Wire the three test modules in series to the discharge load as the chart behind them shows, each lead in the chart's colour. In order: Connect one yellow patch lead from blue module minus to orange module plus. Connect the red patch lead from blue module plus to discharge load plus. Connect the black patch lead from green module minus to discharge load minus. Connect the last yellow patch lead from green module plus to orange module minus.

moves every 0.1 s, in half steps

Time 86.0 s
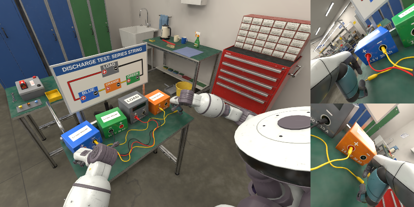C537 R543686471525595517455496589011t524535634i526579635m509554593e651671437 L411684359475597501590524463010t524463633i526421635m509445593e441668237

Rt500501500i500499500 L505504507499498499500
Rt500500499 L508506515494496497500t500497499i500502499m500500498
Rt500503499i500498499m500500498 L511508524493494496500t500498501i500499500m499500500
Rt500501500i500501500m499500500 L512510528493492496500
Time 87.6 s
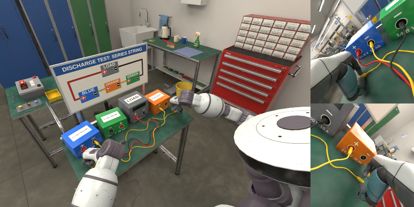C537 R543686471525595517455496589008t524538633i526579635m509554593e651672437 L420691361480597489591514462000t525456631i527427634m509446589e441671246

L522500479496508496500t500499500i500501500m500500499
L514502485t500503501i500497501m500500503
L505502494497502497500t499506501i499494501m500501504
Lm500500503
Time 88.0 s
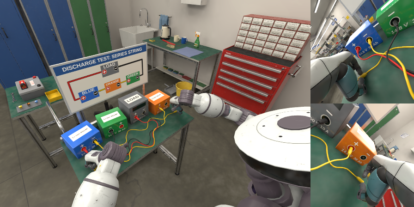C537 R543686471525595517455496589008t524538633i526579635m509554593e651672437 L423691357481598488590512458002t525458632i527425634m509446590e441671243

L501500501m500499503
Lt500502501i500499501
L500500500t500502501
R497504503 L499500501496498499500
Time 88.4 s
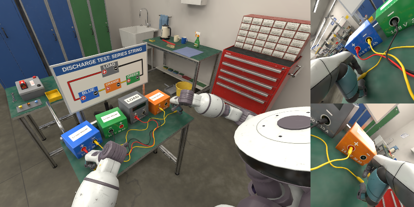C537 R543686471525595517455496589008t524538633i526579635m509554593e651672437 L424691358482598487590511458008t524462633i526421635m509445593e441671243

R495508509 L499500504490496499500
R492514512 L502500507486494498500
R491518513 L503500508483492498500
R493522510 L503498511487494499500
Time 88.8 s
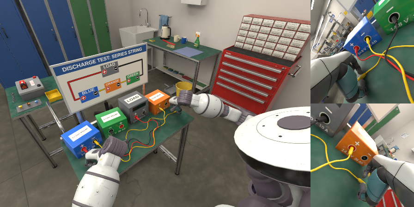C537 R542688473525595517455496589008t524538633i526579635m509554593e650673437 L424691358484596478592506461009t524463633i526421636m509445593e440671250

R496522507 L505496515493496499500
R497518503 L505498513
R499512501t500501500i500498500 L505500510t500498500i500502500
R500508500t500505500i500495500 L502502504t500494500i500505500
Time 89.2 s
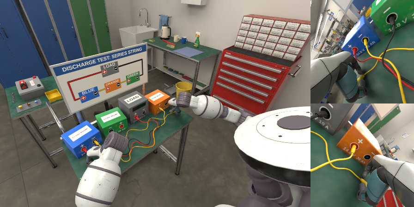C537 R541692474525595517455496589008t524538633i526579635m509554593e650674436 L425690361485596475593504463009t524463633i526421636m509445593e440671256

R500504500 L501504501i500505500
Ri501495500 Li501506500
Rt500502500i501495500 Lt500498500i501505500
Rt500502500 Lt500498500i501505500
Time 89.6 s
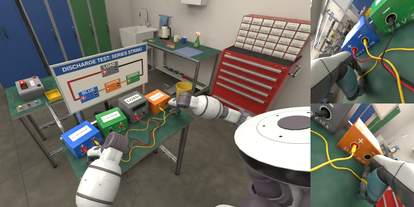C537 R541693474525595517455496589000t524543633i527573635m509554593e650674436 L425690361485596475593505463000t524457633i527428636m509445593e440672256

Rt500503500i500499500 Lt500497500i500501500
Rt500500499 Lt500499499i500503499m500500499
Rt500502498i500497498m500500497 Lt501496497i501506497m500501496
Rt501504497i501494497m500499496 Lt501493496i501508496
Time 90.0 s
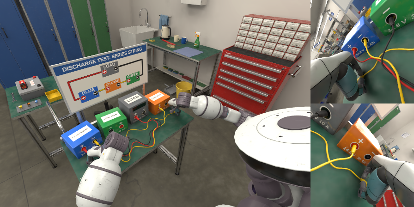C537 R541693474525595517455496589000t524543633i527572635m509554592e650674436 L425690361485596475593505463000t524457633i527429635m509445592e440672256

R500502500t501505498 Lt501493497m500500496
Rt501506498i501494498m500500496 Lt501492496i502509496m500500496
R500498500499496501500t501504499i501496499m500500496 L500496500500504500500t501491496m500500496
R500494500499494501500t501505498i501495498m500500496 L500490500500506500500i502510495m500500496
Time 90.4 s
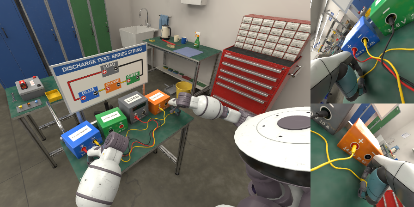C537 R541693474524596517454496589000t524543633i527571635m509554587e650674436 L425690361485596475592504462000t524457633i528430636m509446586e440671255

R500490500500492500500m500500496 L500482500500510500500i501509496m500500496
R500486500499490499500t500503498i500496498m500500496 L500472500499516499500t501494498i500506497m500500496
R501480499497484500500m500500496e519480506 L500458500500522497500t501495498i501505497m500500496
R503474500496478502500m500500497 L501446499500528497500m500500496e486466476
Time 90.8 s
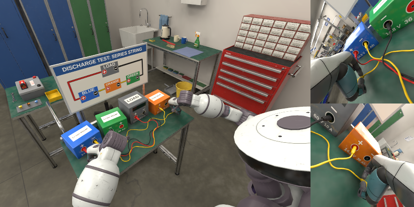C537 R541690474523596518447497585000t524543633i527571635m509554582e652672437 L425685361483596476588503452000t523457633i527430636m509446582e439668253

R503468500496472502500t501504498m500501497 L504438501501534496500i501506497m500499497e488462475
R501464499496470502500t501505498i501495498 L506434505500536494500t501494498e488464478
R503464500497470500500t501506498i501494497m500502499 L513442515500538494500t501493497
R501468501496470502500t501507497 L516452523500538494500t501492497i501508496m500499500
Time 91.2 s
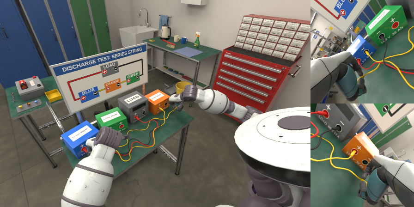C537 R541683474519596520430499572000t524543633i527571635m509555579e658666437 L426672363480596481572501431000t524457633i527430636m509445579e436661250

R501468501496470502500t501508497i501493496 L519468526500540494500t502491496i502509495
R500468500494470500500t501509496i502492496 L519480523500540494500i502510495
R501470499494470500500 L521488525501538496500t502490495i502511494
R501472499496470502500t501510496i502491495 L524494530503538494500
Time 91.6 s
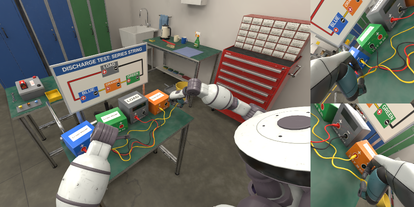C537 R541676474514597520416501554000t524543633i528571635m509556579e662662438 L431666368478597486550499413000t524457633i527430636m509444579e436659250

R500476497496470502500 L530500538501538493500
R500478497494470500500 L534500543500538494500
R498478496494470500500 L534502545500538494500
R497476492496470502500 L533502544500538494500e500502527
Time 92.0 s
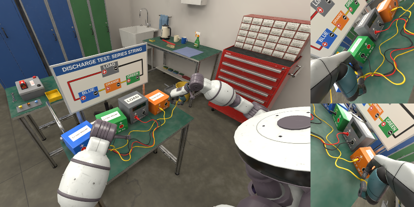C537 R541671473510598520406502534000t524544633i528571635m509556579e664660438 L437666377478597492523497403000t523457633i527430636m509444579e436661255

R494482486496470502500 L534502543500540494500
R491492483494470500500 L534500543503540494500
R488506486494470500500 L533502544503538494500
R486514492494470500500 L531502545500538494500
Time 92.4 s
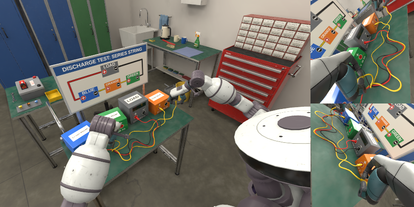C537 R539669470505598519401502513000t524544633i528571635m509556579e663659439 L445667387480598498495497400000t523457633i527430636m509444579e436662262

R486518498494470500500 L533502544500538494500
R487518502494470500500 L530502541500538494500
R489518503496470502500 L525504534500538494500
R490516505496470502500 L520506532500538494500
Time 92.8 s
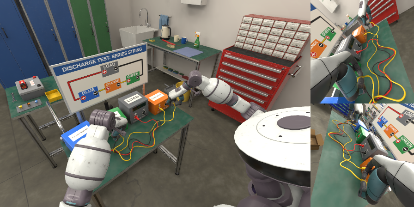C537 R536673470500599516401502490000t524544633i528571635m509556579e660661439 L451667396484599502466496406000t523456633i527430636m509444579e437663272

R492518506496470499500 L515510533501538496500
R490518507496470499500 L514516538501538496500
R488520508496470502500 L513526545500538494500
R488520510496470502500 L510534548500538494500
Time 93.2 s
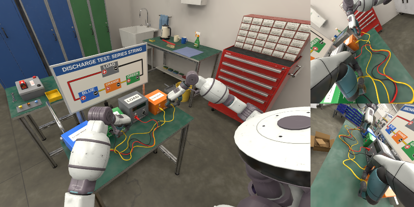C537 R533677471497599513405501468000t524544633i528571635m509556579e655664439 L454671404488599506441498419000t523456633i527430636m509444579e439665281

R489520509496472499500 L506536544498534496500
R490518510496476499500 L500534535500530497500
R492512506497482500500 L497528524500524497500
R496508504499486499500e486496503 L496520516500518497500
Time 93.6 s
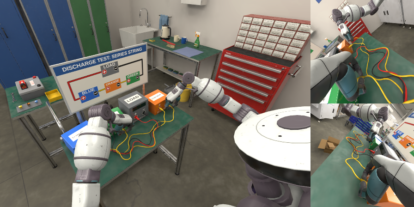C537 R531681473495599509412500452000t524544633i528571635m509556579e649665440 L455678412493599508424500435000t524456633i527430636m509444579e442666291

R497506503t502508497i501492496m500500499 L498510509500510500500
R499504501500496500500t502505498i501494497 L499506504501504501500
R499502499t502504499i501495498 L499504501500502500500t502492497i502509494
Ri500495498 Lt501495498i501507496
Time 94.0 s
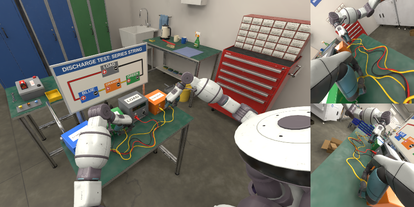C537 R531682473495599509415500448000t525543633i528571635m509556578e648665440 L455680413494599509421500439000t524456633i527430636m509444579e443667293

Lt501496499i501506497
hold
hold
R500500500500498500500
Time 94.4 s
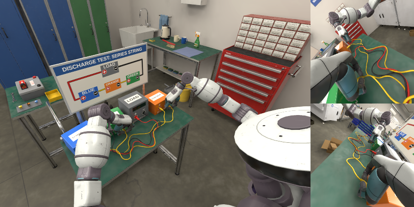C537 R531681473495599509415500448000t525543634i527570636m509556578e648665440 L454680413494599508421500439000t524456633i527430636m509444579e443667293

R500500503504492504500 L500500503
R500500506509486505500 L500502506497498497500
R499500507512480508500 L498502509496496496500
R498500509513476509500 L496502510496494496500
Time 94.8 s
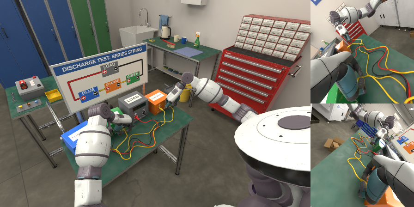C537 R530681474490599513420500440000t525543634i527570636m509556578e648665440 L454680414495600507422500438000t524456633i527430636m509444579e444666295

R499502507513478509500 L496502507496494499500
R499500507512482508500 L497502506496496499500
R498500509506490505500 L496502507
R495500509501496501500 L495502509
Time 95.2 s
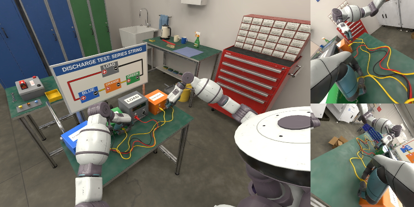C537 R530681476482597519428500430000t525543634i527570636m509556578e647666440 L454680415496600504424500435000t524456633i527430636m509444579e444666297

R493502510 L493504510
R495502509 L495502509501500501500
R497502506501500501500 L497502506506500505500
R497500503504500504500 L497500503512500508500
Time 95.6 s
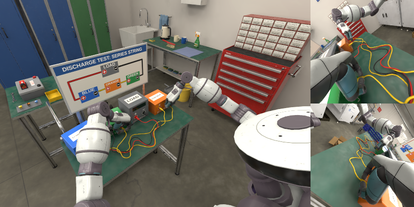C537 R528682478482596519429500430000t525543634i527570636m509556578e646666440 L452681417495600505424500435000t524456633i527430636m509444579e444665297

R499500501507500507500 L500496500518500513500e492506468
R499498501510500510500 L501492499523498519500
R499498501510500510500t499505498i501495497 L501492499525498520500
R499498501509500508500t499506497i501494496 L501496499522500518500
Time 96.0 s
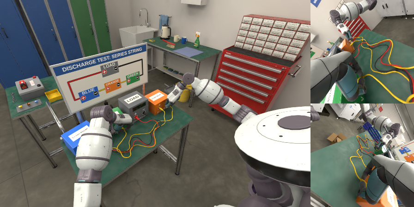C537 R528681478476594525429501430000t525543634i527571636m509556578e649667439 L452680417483596520424500435000t524457634i527430636m509444579e443668290

Rt499507497i501493496 L500498500515500511500
R499500501500500503500t499506497i501494497
Rt499507496i501493496
Rt500508496i502492496 Lt500494498i501507496
